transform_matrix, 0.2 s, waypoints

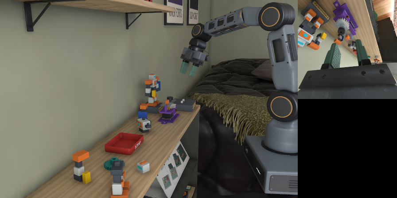R 415 -262 214, 33 13 -93, -79 57 -20, 38. Camera 460 1000 414, 10 -96 -25, -99 -10 -2
matrix: -0.510 -0.794 0.332 0.415 -0.810 0.573 0.126 -0.262 -0.290 -0.204 -0.935 0.214; gripper: 0.038

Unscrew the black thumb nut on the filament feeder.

matrix: -0.463 -0.860 0.213 0.467 -0.867 0.489 0.091 -0.245 -0.182 -0.143 -0.973 0.210
